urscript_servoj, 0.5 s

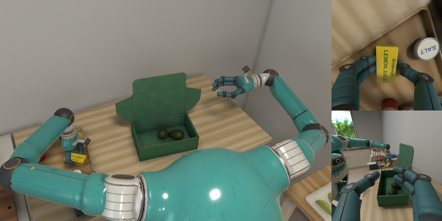R joints 40 62 -7 88 145 -79 19, 471 -229 272, 0 100 -8, 100 0 -1, 30, tips 0 -24 145, 12 22 146, -12 23 147. L joints 63 76 -55 94 85 -81 4, 478 379 24, -1 0 -100, -88 48 0, 37, tips 0 26 145, 12 -28 146, -12 -27 147. Torso joints 460. Base. Camera -389 269 1028, 71 -23 -67, -28 -96 3
servoj([0.7038, 1.0882, -0.1230, 1.5332, 2.5375, -1.3732, 0.3370]) # right
rq_move(195) # right
set_thumb([0.000, -0.024, 0.145]) # right
set_index([0.012, 0.022, 0.146]) # right
set_middle([-0.012, 0.023, 0.147]) # right
servoj([1.0917, 1.3266, -0.9620, 1.6487, 1.4764, -1.4141, 0.0677]) # left
rq_move(181) # left
set_thumb([0.000, 0.026, 0.145]) # left
set_index([0.012, -0.028, 0.146]) # left
set_middle([-0.012, -0.027, 0.147]) # left
set_torso([0.460])
set_base([0.000, 0.000, 0.0000])

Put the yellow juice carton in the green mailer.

servoj([0.7039, 1.0865, -0.1249, 1.5296, 2.5368, -1.3750, 0.3356]) # right
set_index([0.012, 0.023, 0.146]) # right
set_middle([-0.012, 0.023, 0.146]) # right
servoj([1.2640, 1.3547, -0.9198, 1.7198, 1.5777, -1.5954, 0.1055]) # left
rq_move(211) # left
set_thumb([0.000, 0.017, 0.143]) # left
set_index([0.012, -0.020, 0.145]) # left
set_middle([-0.012, -0.020, 0.145]) # left
